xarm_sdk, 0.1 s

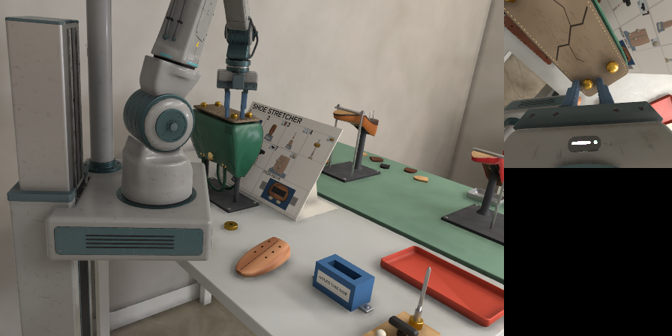R 254 360 287, 1 0 -100, 100 -3 1, 33. Base. Camera 104 -886 555, 16 93 -32, 99 -14 9
arm.set_servo_cartesian([254.1, 359.6, 286.8, 179.4, -0.1, 88.2])
arm.set_gripper_position(252)
base.move(0.0, 0.0, 0.0)

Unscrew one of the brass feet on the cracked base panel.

arm.set_servo_cartesian([254.3, 359.6, 286.9, 179.4, -0.1, 100.7])
arm.set_gripper_position(0)
